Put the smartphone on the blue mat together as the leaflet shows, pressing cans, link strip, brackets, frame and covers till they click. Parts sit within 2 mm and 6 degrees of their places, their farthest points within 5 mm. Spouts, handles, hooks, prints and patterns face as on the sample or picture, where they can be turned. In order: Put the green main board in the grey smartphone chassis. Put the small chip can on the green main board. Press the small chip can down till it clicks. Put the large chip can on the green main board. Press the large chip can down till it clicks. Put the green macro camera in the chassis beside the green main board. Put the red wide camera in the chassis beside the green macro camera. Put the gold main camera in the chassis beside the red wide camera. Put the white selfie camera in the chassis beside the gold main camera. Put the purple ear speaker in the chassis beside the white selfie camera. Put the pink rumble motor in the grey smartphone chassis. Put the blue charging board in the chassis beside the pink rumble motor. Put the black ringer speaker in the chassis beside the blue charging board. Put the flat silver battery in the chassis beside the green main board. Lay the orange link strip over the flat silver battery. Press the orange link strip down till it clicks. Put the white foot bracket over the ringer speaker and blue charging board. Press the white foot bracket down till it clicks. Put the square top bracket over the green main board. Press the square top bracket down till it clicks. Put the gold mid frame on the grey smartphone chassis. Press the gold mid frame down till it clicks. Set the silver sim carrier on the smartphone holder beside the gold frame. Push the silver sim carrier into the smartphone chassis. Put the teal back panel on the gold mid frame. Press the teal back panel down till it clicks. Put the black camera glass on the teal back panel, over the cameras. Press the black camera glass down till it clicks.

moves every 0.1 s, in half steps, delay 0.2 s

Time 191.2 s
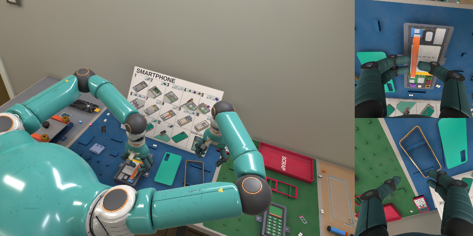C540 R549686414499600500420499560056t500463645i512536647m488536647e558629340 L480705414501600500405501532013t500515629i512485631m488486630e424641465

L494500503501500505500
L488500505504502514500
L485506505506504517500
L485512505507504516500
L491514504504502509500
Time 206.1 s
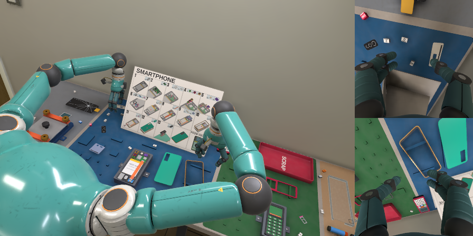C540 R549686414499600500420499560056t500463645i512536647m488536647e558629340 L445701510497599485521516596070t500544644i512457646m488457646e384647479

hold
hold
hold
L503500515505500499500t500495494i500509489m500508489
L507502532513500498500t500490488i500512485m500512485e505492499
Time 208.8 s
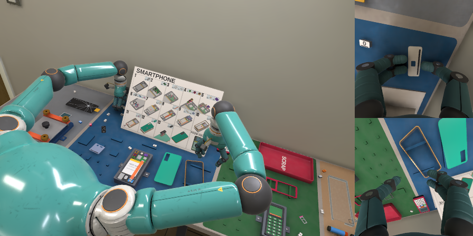C540 R549686414499600500420499560056t500463645i512536647m488536647e557628340 L448716522500600500521500598025t500521629i512480630m488480630e387653479

hold
Lt500501501
Li500499500m500499501
hold
Lt500496501i500504500m500503501
L500506500m500504501
L498504499i500505500
L498504499t500496500i500505500m500505500
Lt500501500i500499500m500505500
Li500501499m500501499
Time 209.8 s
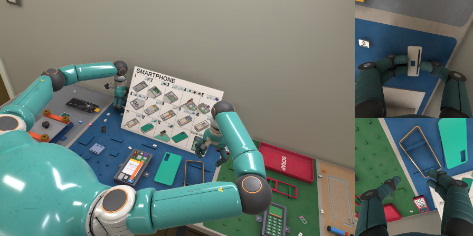C540 R549686414499600500420499560056t500463645i512536647m488536647e557629340 L448715522500600500522500598019t500519630i512483631m488483631e386653479

Lt500498498i500502498m500502498
Lt500497498i500503499m500502499
L500502500
L500498500t500497499
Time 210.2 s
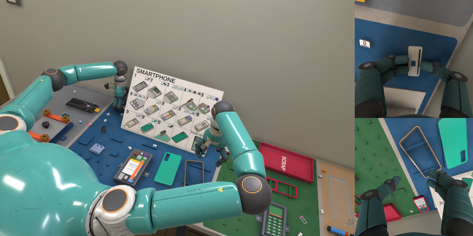C540 R549686414499600500420499560056t500463645i512536647m488536647e557629340 L448716522500600500522500598019t500519629i512483630m488483630e386653479

L500494500
L500488500
L500482500
L500482500
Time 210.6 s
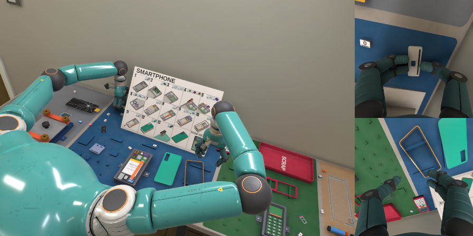C540 R549686414499600500420499560056t500463645i512536647m488536647e557629340 L448715522500600500522500598019t500519629i512483631m488483631e386653479

L499484502
L499490502
L500496500
hold
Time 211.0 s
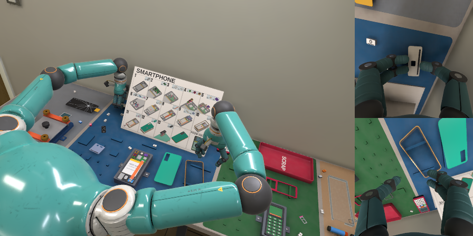C540 R549686414499600500420499560056t500463645i512536647m488536647e557628340 L447711522500600500521500598019t500519629i512483631m488483631e386651479

hold
L500484500
L499464497
L490440481e475464499
L480428463e459456499
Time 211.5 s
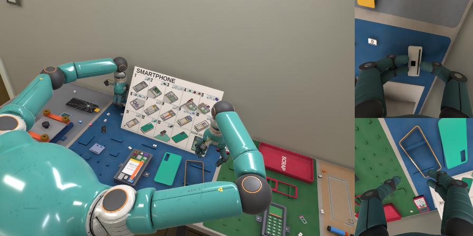C540 R549686414499600500420499560056t500463645i512536647m488536647e557628340 L447707522500600500522500598019t500519629i512483631m488483631e386650479

L466434443e439460497
L462450434
L466470443i500504498m500503499
L480480463
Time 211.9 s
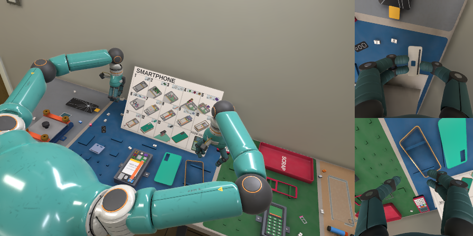C540 R549686414499600500420499560056t500463645i512536647m488536647e557628340 L442695512500600500522500598019t500519629i512483631m488483631e373641478

L490492481
hold
hold
hold
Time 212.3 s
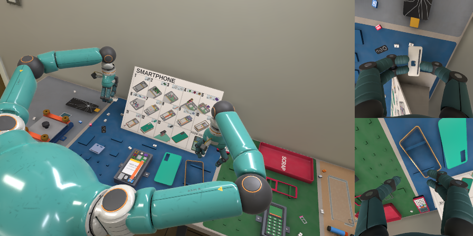C540 R549686414499600500420499560056t500463645i512536647m488536647e557628340 L438691505500600500522500598019t500520630i512484630m488484631e369640477

B499499501
B498495503
B496489506
B493484510
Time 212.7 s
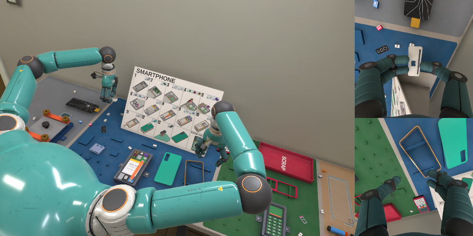C540 R549686414499600500420499560056t500463645i512536647m488536647e558628340 L438691505500600499521501598019t500520630i512484630m488484631e369640477

B491479513
B490474515
B488470517
B487467520
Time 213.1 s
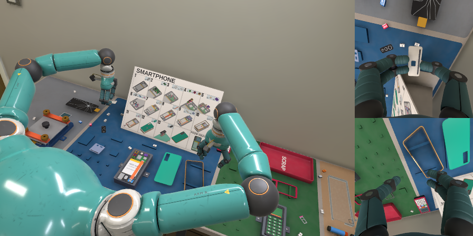C540 R552686412499600500418499557056t500463645i512536647m488536647e564628338 L438691499500600499518501598019t500520630i512484630m488484631e370640467

B487465521
B486465521
B486465521
B487466521
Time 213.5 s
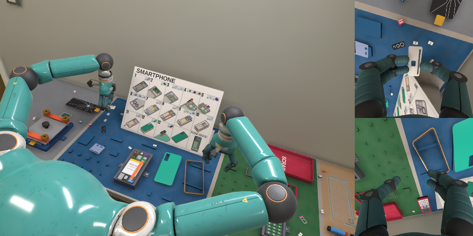C540 R559686407499600500414499552056t500463645i512536647m488536647e574628334 L439691486500600500511500599019t500520630i512484630m488484631e373640451

B488467520
B488470518
B489474516
B491478513
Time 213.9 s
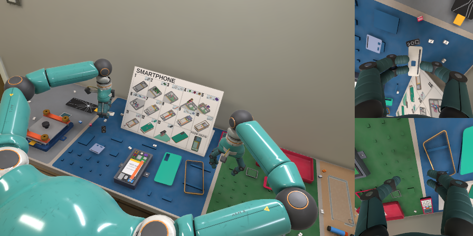C540 R564686404499600500412499547056t500463645i512536647m488536647e585628331 L440691476500600500506500600019t500520630i512484630m488484631e376640436

B493482510
B495487507
B497493504
hold
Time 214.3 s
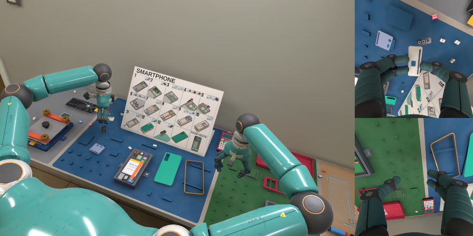C540 R569686401499600500410499543056t500463645i512536647m488536647e591628330 L441691468500600500502500600019t500520630i512484630m488484631e379640427

hold
hold
hold
hold
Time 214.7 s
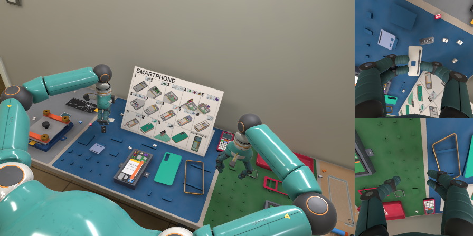C540 R568686401499600500410499543056t500463645i512536647m488536647e591628330 L441691468500600500502500600019t500520630i512484630m488484631e379640427

hold
hold
L506502490500486500500
L511504476500470500500
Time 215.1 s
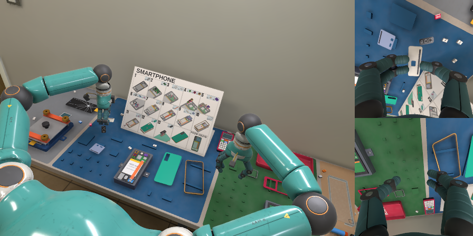C540 R568686401499600500410499543056t500463645i512536647m488536647e591628330 L441691468500600500502500600019t500520630i512484630m488484631e379640427

L519506458502446501500
L527508442502424501500
L533510431502412501500e503490499
L534510429500408500500
